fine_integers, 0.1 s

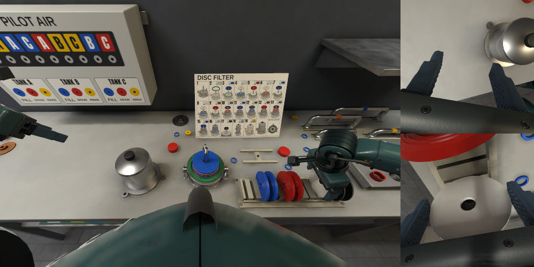R 329 -397 92, 1 -35 -94, 100 0 1, 97. L 379 398 271, 38 -17 -91, -42 -91 0, 61. Base. Head 0 47. Camera 109 0 559, 68 0 -73, 0 -100 0
32873,-39748,9151,20197,20252,-3599,9718,37946,39751,27062,29124,-6479,6386,6056,0,0,0,-5,8178

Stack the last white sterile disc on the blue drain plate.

32974,-38987,14564,20400,20453,-3267,8719,37934,39765,27064,29122,-6478,6388,6056,-13,-3,0,-12,8170
